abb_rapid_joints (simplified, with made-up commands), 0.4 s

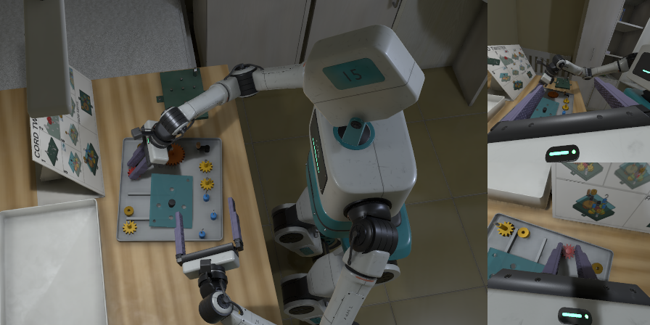R joints 52 24 -46 89 -145 86 35, 630 -149 33, 50 6 -87, 12 -99 0, 32. L joints 30 45 -14 105 -53 72 -37, 438 108 259, 2 -99 -10, -94 -6 33, 128. Torso joints 308. Base. Camera 491 847 1814, -9 -49 -87, -99 10 5
T_ROB_R: MoveAbsJ [51.8,23.7,-46.3,88.5,-145.4,85.8,34.9], v10, fine, tool0;
T_ROB_R: g_MoveTo 32.0;
T_ROB_L: MoveAbsJ [30.5,44.8,-14.2,104.8,-53.2,71.7,-37.0], v10, fine, tool0;
T_ROB_L: g_MoveTo 128.0;
Set_torso [308.3];
Set_base [0.0,0.0,0.0];

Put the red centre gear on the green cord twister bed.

T_ROB_R: MoveAbsJ [51.8,23.7,-46.3,88.6,-145.4,85.9,34.9], v10, fine, tool0;
T_ROB_R: g_MoveTo 0.0;
Set_base [-0.1,0.0,0.0];
